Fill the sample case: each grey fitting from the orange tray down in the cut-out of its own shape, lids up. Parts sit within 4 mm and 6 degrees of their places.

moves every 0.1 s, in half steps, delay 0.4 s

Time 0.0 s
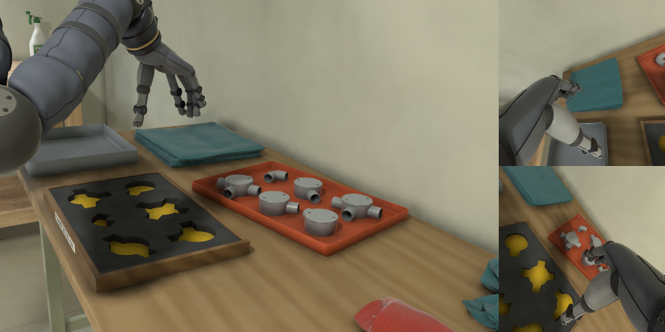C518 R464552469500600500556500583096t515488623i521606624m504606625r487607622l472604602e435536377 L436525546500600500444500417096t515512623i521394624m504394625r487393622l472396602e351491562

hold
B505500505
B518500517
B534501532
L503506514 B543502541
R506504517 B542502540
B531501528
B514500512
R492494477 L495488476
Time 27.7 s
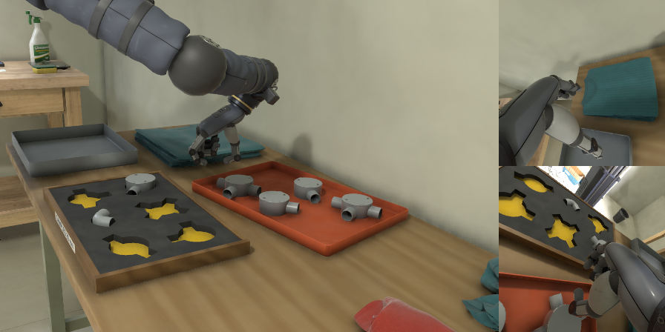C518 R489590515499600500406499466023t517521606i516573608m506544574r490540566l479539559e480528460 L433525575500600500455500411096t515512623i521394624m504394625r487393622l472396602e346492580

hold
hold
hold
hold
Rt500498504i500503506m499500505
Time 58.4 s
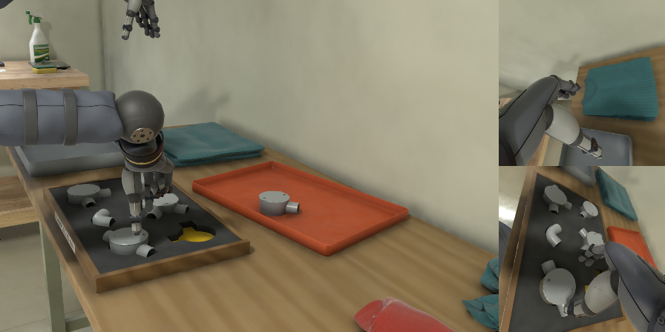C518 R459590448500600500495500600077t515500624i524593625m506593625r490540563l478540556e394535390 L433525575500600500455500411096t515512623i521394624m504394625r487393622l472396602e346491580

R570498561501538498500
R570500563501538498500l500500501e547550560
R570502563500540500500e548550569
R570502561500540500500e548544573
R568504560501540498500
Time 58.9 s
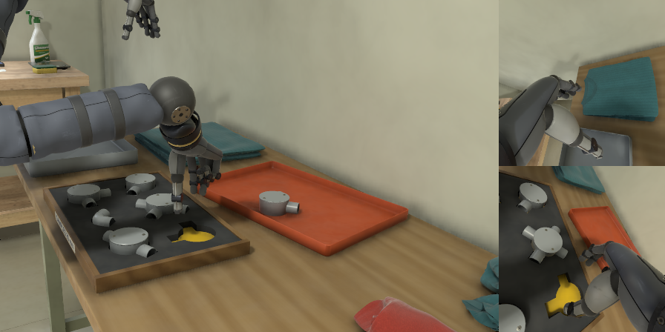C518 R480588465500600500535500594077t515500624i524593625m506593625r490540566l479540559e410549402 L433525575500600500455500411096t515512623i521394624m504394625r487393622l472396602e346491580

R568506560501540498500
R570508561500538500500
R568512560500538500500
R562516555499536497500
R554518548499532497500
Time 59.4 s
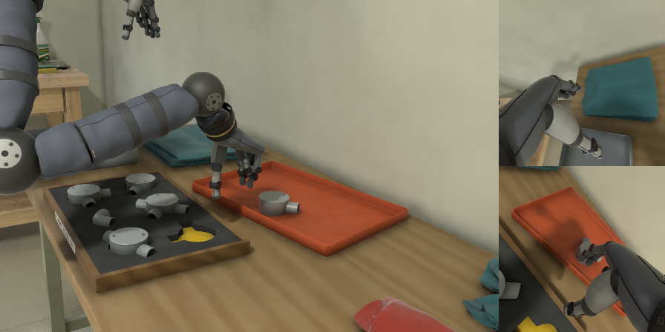C518 R499589482500600500566500575077t515500624i524593625m506593625r490540566l479539559e422561422 L433525575500600500455500411096t515512623i521394624m504394625r487393622l472396602e346491580

R537518532501522498500
R519516518501514498500
R506510507
R501502503500502500500
R498500499
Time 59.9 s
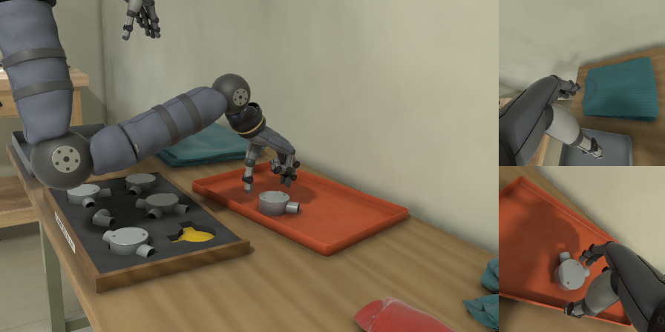C518 R514592495500600500585500552077t515500624i524593625m506593625r490540566l479539559e431564439 L433525575500600500455500411096t515512623i521394624m504394625r487393622l472396602e346491580

hold
hold
hold
R501510498
R501520498
R501526498
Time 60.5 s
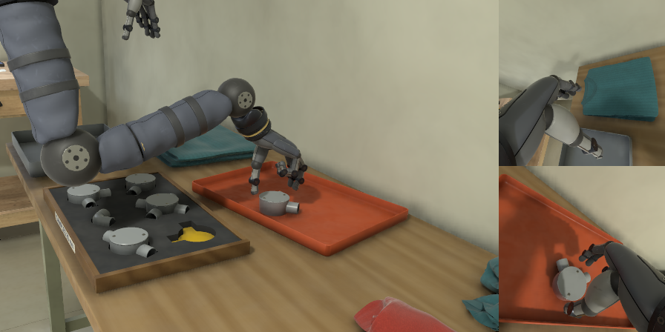C518 R517594498500600500589500546077t515500624i524593625m506593625r490540566l479539559e431565443 L433525575500600500455500411096t515512623i521394624m504394625r487393622l472396602e346491580

R500526500
R500520500
R498512499
R500506500
R500502500
hold
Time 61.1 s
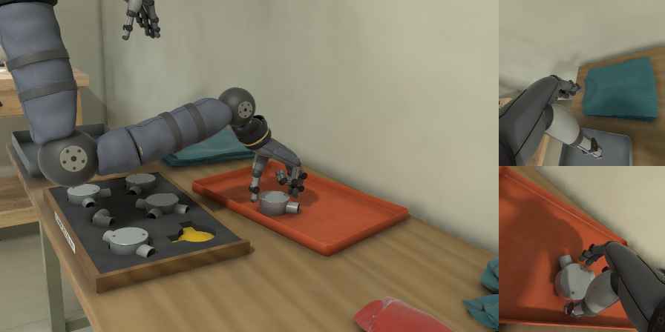C518 R517599497500600500589500547077t515500624i524593625m506593625r490540566l479539559e430565443 L433525575500600500455500411096t515512623i521394624m504394625r487393622l472396602e346491580

hold
Rt500509500i499491500m500491500
R500500500t500513500i499487500m500488500
Rt500512500i500488500m500488500
Rt500501500i500499500m500499500
Rt500507500i500498500m500499500r500500499
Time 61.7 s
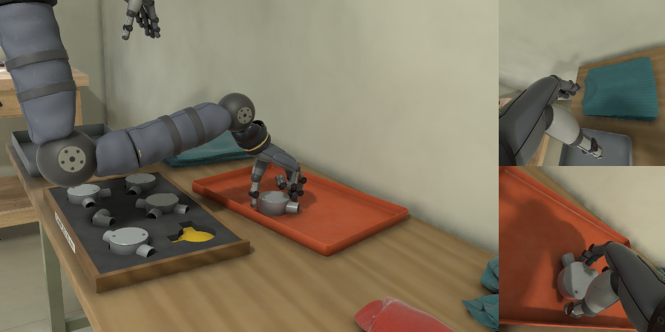C518 R517601498500600500588500547077t515500624i524592625m506593625r490540566l479539559e430565443 L433525575500600500455500411096t515512623i521394624m504394625r487393622l472396602e346491580

Rt501516499i499494500m500496499r500500497l500500497
Rt501521498i499491499m500492498l501500497
Rt501519498i499490499m500491498r500500497
Rt501520498i499487499m500488498r500500497l501501498
Rm500489498l500500498
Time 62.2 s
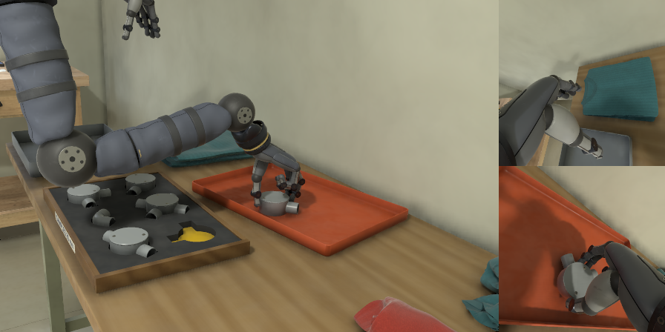C518 R517601498500600500588500547060t515509624i524584625m506584625r490540566l479539559e430565443 L433525575500600500455500411096t515512623i521394624m504394625r487393622l472396602e346491580

Rt501521497r500500497l500500498
Rr500500497l500500498
R500494500
R500482500r500501497l500501498
R497464497500490500500
R492450493500474500500
R483450482500454500500r500501499l500501499
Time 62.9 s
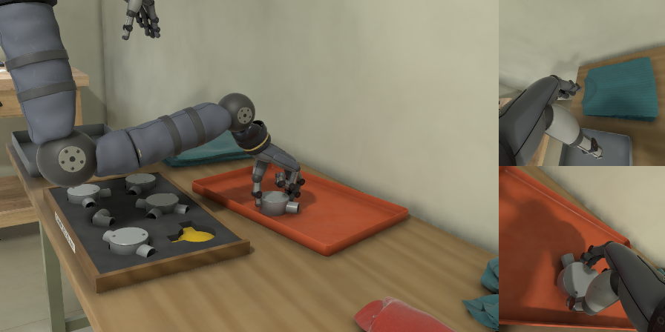C518 R517601498500600500589500547057t515510624i524583625m506582625r490540560l479540554e430565443 L433525575500600500455500411096t515512623i521394624m504394625r487393622l472396602e346491580

R472460467500436500500e525472422
R465472458500426500500e521464416
R460480454500424500500t502521497r499502499e520460419
R459486453502424501500e518458428
R457490452501424503500e520460441
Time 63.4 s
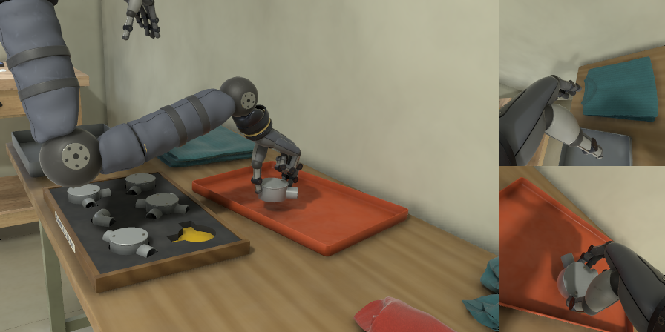C518 R515592496500600500579500562057t515510624i524583625m506582625r490541557l478541552e434563436 L433525575500600500455500411096t515512623i521394624m504394625r487393622l472396602e346491580

R457494452499424502500e519462452
R457496452499424502500e520464461
R457498452499424502500
R459500451500424500500
R459502451499424502500
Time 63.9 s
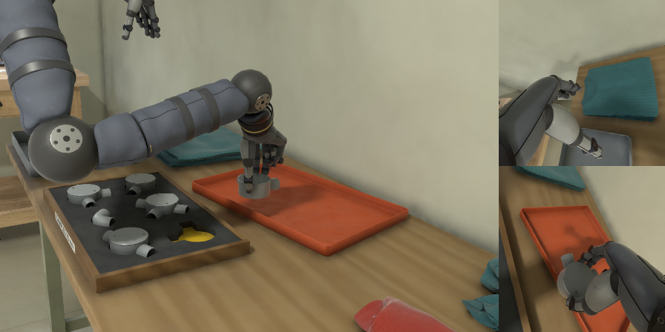C518 R505587484501600500521500598057t516510624i524583625m506582625r490543556l478542551e439553416 L433525575500600500455500411096t515512623i521394624m504394625r487393622l472396602e346491580

R457504450499424502500
R457506450499426502500
R457506452499426502500e523458475
R460508456499428502500e532444470
R463510459499432502500e536434469
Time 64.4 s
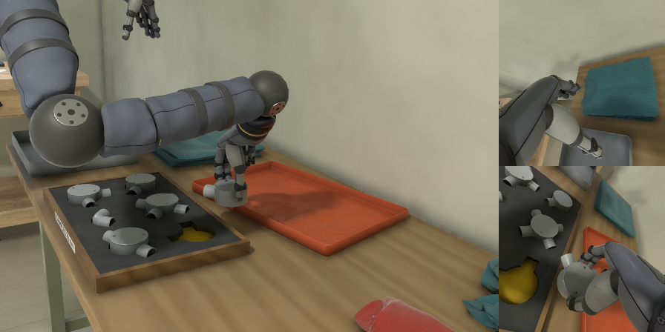C518 R493586470501600500447500585057t516510624i524583625m506582625r490543556l478542551e446542406 L433525575500600500455500411096t515512623i521394624m504394625r487393622l472396602e346491580

R470512466500446500500e528450479
R480512479500464500500
R491508490500480500500
R497502497
hold
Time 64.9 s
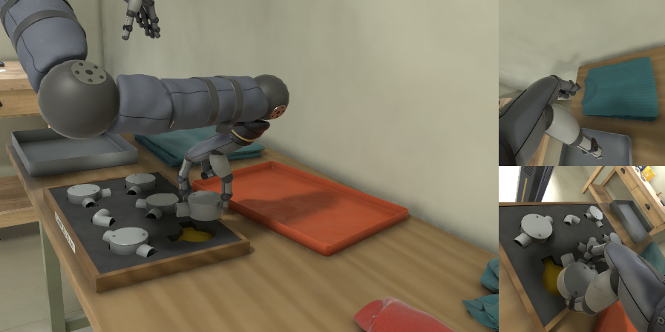C518 R482588458500600500406500535057t516510624i524583625m506582625r490543556l478542551e453528399 L433525575500600500455500411096t515512623i521394624m504394625r487393622l472396602e346492580

hold
R502510501499502502500
R502520501
R502524501
R500524500
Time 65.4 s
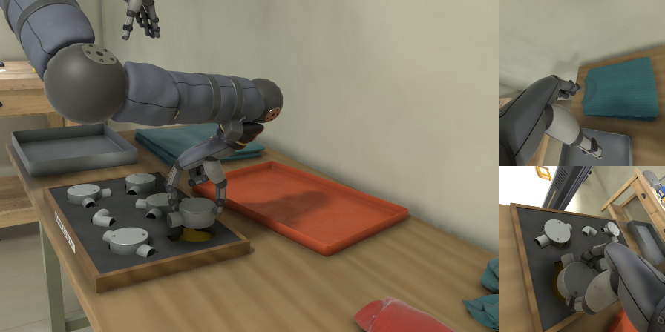C518 R481590456500600500403500523057t516510624i524583625m506582625r490543556l478542551e453527399 L433525575500600500455500411096t515512623i521394624m504394625r487393622l472396602e346492580

R500524500
R500520500
R500516500
R500512500
R497508501
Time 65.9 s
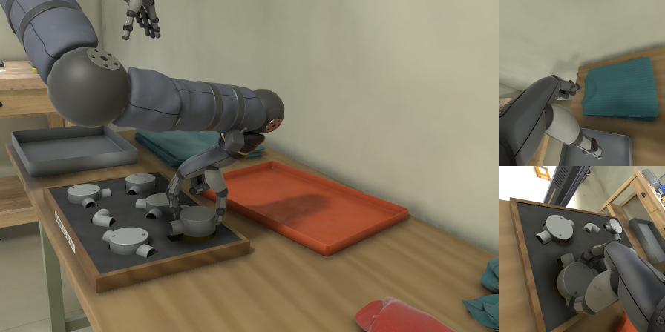C518 R481595456499600500403499524057t516510624i524583625m506582625r490543556l478542551e454529400 L433525575500600500455500411096t515512623i521394624m504394625r487393622l472396602e346492580

R498502499
hold
hold
R500500500t500516498i499491499m500493499
R500502500t500505500i500497500m500498500
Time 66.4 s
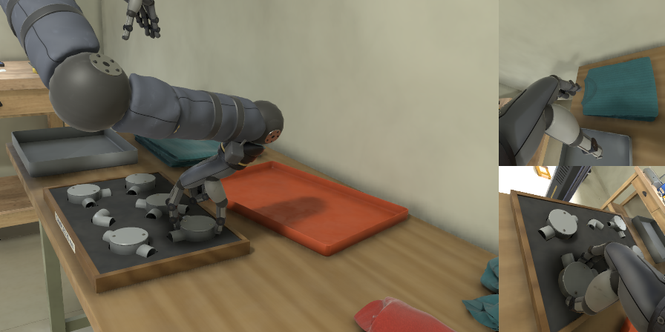C518 R481599457500600500403499524057t516510624i524583625m506582625r490543556l478542551e453530401 L433525575500600500455500411096t515512623i521394624m504394625r487393622l472396602e346492580

Rt500499500i500501500m500501500
Rt500498500i500502500m500502500
Rt500497500i500503500m500503500
R500498500t500496500i500504500m500504500
R500488500t500492500i500508500m500508500r500498504l501498502
R499472502t500494500r500499503l500499503
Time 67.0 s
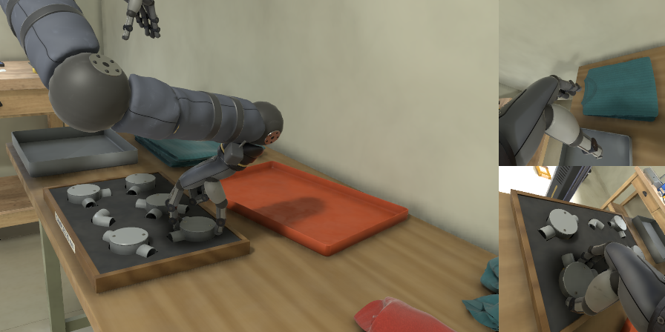C518 R481599456500600500403500524060t516508624i524584625m506583625r490543556l478542551e454530401 L433525575500600500455500411096t515512623i521394624m504394625r487393622l472396602e346492580

R499444504r500498507l501498506
R496420509r500500504
R491406522r500500504l500500503e516462487
R487402538r500500502l500500502e529452492
R484414550r500500502l500500502e533464505
R482432555
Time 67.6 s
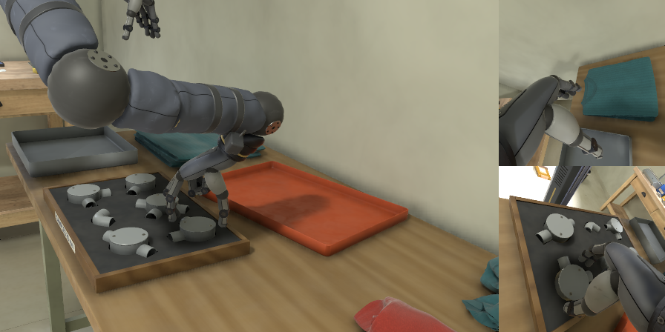C518 R481593457500600500403500524077t515501624i524593625m506592625r490541560l478540554e454528400 L433525575500600500455500411096t515512623i521394624m504394625r487393622l472396602e346492580

R484454545r500500502
R488472530500500500500r500499501
R495488513
hold
hold
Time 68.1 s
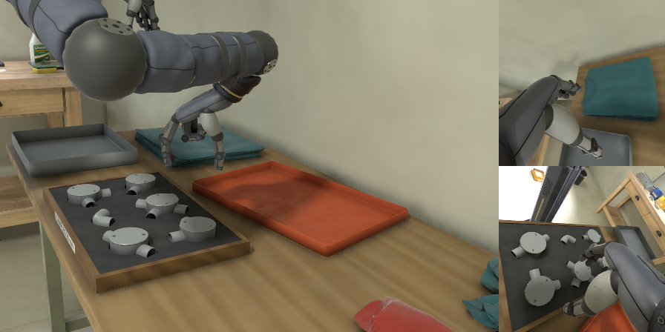C518 R477570467500600500403500524078t515500624i524593625m506592625r490541565l478539559e460520400 L433525575500600500455500411096t515512623i521394624m504394625r487393622l472396602e346492580

hold
hold
hold
hold
hold
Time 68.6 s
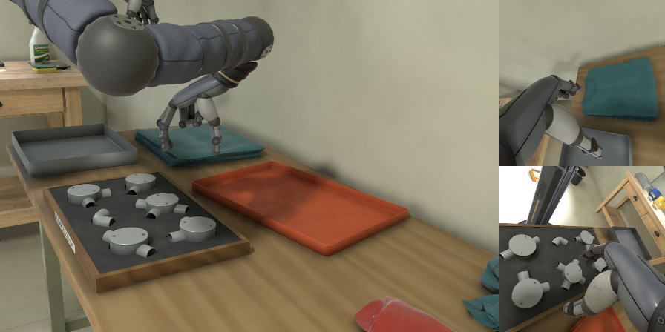C518 R476566471500600500403500524078t515500624i524593625m506592625r490540566l478539559e462519402 L433525575500600500455500411096t515512623i521394624m504394625r487393622l472396602e346491580

hold
hold
hold
hold
hold
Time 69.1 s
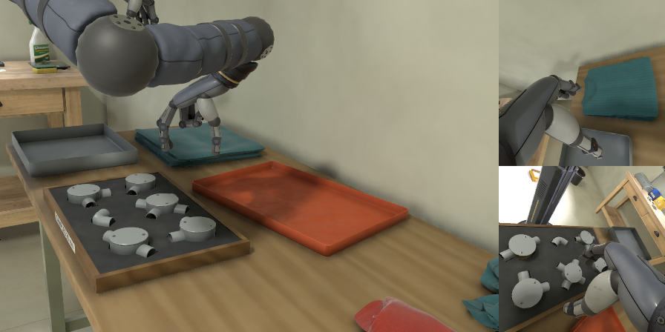C518 R476566471500600500403500524078t515500624i524593625m506592625r490540566l478539559e462519402 L433525575500600500455500411096t515512623i521394624m504394625r487393622l472396602e346491580

hold
hold
hold
hold
hold
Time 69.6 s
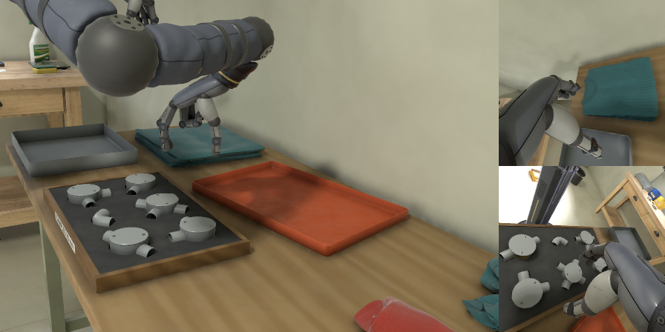C518 R476566471500600500403500524078t515500624i524593625m506592625r490540566l478539559e462519402 L433525575500600500455500411096t515512623i521394624m504394625r487393622l472396602e346491580

done
